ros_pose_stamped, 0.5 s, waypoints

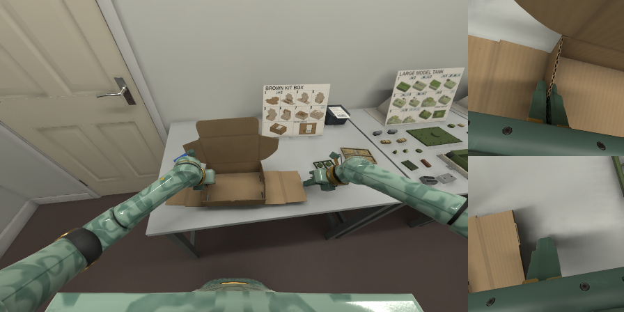R 486 -310 824, 30 35 -89, 6 -93 -35, 0. L 486 117 842, 42 -9 -90, 0 -99 10, 3. Base. Head 0 49. Camera 134 0 1400, 66 0 -75, 0 -100 0
right_pose: {position: {x: 0.4858, y: -0.3097, z: 0.8236}, orientation: {x: -0.971, y: -0.001, z: -0.157, w: 0.181}}
right_gripper: {position: 0.0000}
left_pose: {position: {x: 0.4857, y: 0.1165, z: 0.8422}, orientation: {x: 0.975, y: 0.010, z: 0.217, w: 0.051}}
left_gripper: {position: 0.0027}
base: {forward: 0.0000, left: 0.0000, turn_left: 0.000}
head: {pan: 0.002, tilt: 0.849}

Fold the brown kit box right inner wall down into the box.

right_pose: {position: {x: 0.4850, y: -0.3084, z: 0.8240}, orientation: {x: -0.971, y: 0.000, z: -0.158, w: 0.182}}
right_gripper: {position: 0.0004}
left_pose: {position: {x: 0.4860, y: 0.1162, z: 0.8415}, orientation: {x: 0.975, y: 0.011, z: 0.215, w: 0.053}}
left_gripper: {position: 0.0046}
